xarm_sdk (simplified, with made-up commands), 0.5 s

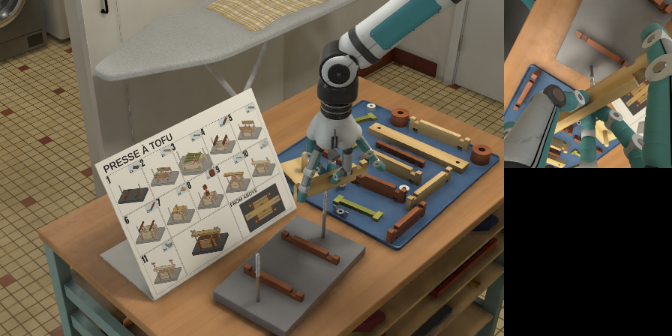R 564 262 206, 0 -1 -100, 90 -43 1, 8, tips 0 -12 145, 90 -29 145, 7 11 145, -7 11 145, -99 -33 140. Base. Camera 15 1333 1086, 46 -67 -59, -82 -57 -1
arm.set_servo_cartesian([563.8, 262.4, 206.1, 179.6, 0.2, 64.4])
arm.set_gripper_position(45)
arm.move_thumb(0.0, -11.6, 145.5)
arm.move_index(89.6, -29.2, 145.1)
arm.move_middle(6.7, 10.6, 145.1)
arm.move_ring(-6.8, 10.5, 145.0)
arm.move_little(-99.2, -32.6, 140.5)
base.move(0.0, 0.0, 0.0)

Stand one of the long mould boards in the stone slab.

arm.set_servo_cartesian([535.4, 372.3, 173.2, 180.0, 0.3, 86.3])
arm.set_gripper_position(0)
arm.move_thumb(0.0, 6.9, 133.0)
arm.move_index(89.3, -29.2, 145.3)
arm.move_middle(-0.3, -4.4, 135.1)
arm.move_ring(0.3, -4.4, 135.0)
arm.move_little(-101.0, -33.2, 139.5)
